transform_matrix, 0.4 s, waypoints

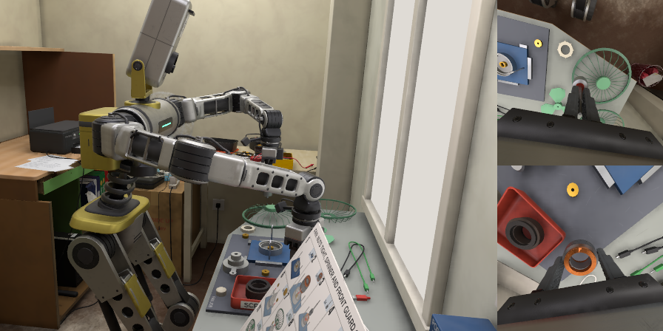R 542 -235 74, 0 0 -100, 46 89 0, 61. L 405 195 165, 0 0 -100, -5 100 0, 8. Base. Camera 544 -1234 579, -14 96 -25, 99 16 4
right matrix: -0.890 0.457 -0.001 0.542 0.457 0.890 -0.002 -0.235 0.000 -0.002 -1.000 0.074; gripper: 0.061
left matrix: -0.999 -0.050 -0.001 0.405 -0.050 0.999 -0.001 0.195 0.001 -0.001 -1.000 0.165; gripper: 0.008
base: 0.000 0.000 0.000

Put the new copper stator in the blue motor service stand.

right matrix: -0.890 0.456 -0.001 0.487 0.456 0.890 -0.001 -0.125 0.000 -0.001 -1.000 0.134; gripper: 0.051
left matrix: -0.999 -0.050 -0.001 0.404 -0.050 0.999 -0.002 0.195 0.001 -0.002 -1.000 0.165; gripper: 0.000
